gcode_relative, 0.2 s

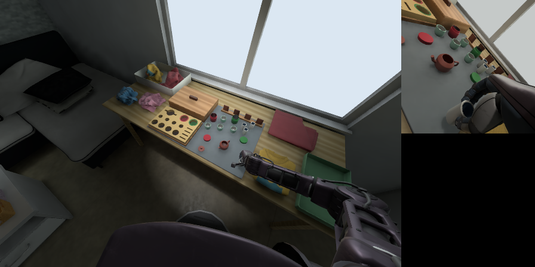R 464 -137 840, 0 0 -100, 100 2 0, 22, tips 13 22 104, 20 56 105, 5 57 105, -8 34 51, -17 33 46. Base. Head 12 54. Camera 122 13 1515, 57 13 -81, 21 -98 0

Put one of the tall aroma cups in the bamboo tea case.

G91 G1 X-0.1 Y-0.2 Z11.8 A0.0 B0.0 C0.0 S7.3
M100 (ring) 0.1 -0.1 -1.1
M100 (little) -0.5 -0.8 -1.1
